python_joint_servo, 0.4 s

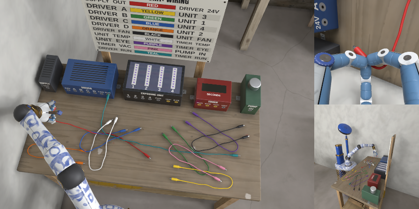R joints -32 41 21 56 -36 72 -101, 589 368 99, 43 -6 -90, -81 41 -41, 1, tips 0 -7 130, 9 3 133, -8 3 133. Torso joints 367. Base. Camera 62 -193 1478, 41 5 -91, 12 -99 0
arm.servo_j([-0.555, 0.720, 0.371, 0.975, -0.635, 1.255, -1.763])
arm.gripper.move(0.001)
arm.move_thumb(0.000, -0.007, 0.130)
arm.move_index(0.009, 0.003, 0.133)
arm.move_middle(-0.008, 0.003, 0.133)
torso.move(0.367)
base.move(0.000, 0.000, 0.000)

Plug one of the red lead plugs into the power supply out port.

arm.servo_j([-0.576, 0.775, 0.334, 1.073, -0.821, 0.843, -1.806])
arm.gripper.move(0.000)
arm.move_thumb(0.000, -0.002, 0.127)
arm.move_index(-0.003, -0.002, 0.124)
arm.move_middle(0.003, -0.002, 0.124)
